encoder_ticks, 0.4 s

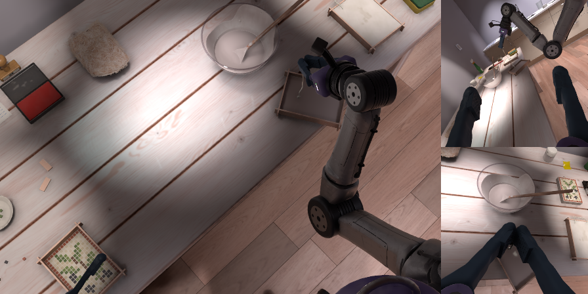R joints 43 1 24 119 -5 -110 161, 543 -416 995, 74 -14 -65, -18 -98 0, 0. L joints 28 23 2 108 110 -88 119, 446 158 1023, -1 -100 -7, -96 3 -29, 100. Torso joints 143. Camera 254 77 1929, 27 -23 -93, -67 -74 -2
2532,2055,2318,3404,1996,791,3885,0,2371,2311,2065,3279,3300,1052,3398,100,143

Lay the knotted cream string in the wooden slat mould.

2449,2055,2369,3420,2041,853,3865,1,2371,2312,2066,3278,3301,1052,3398,100,143
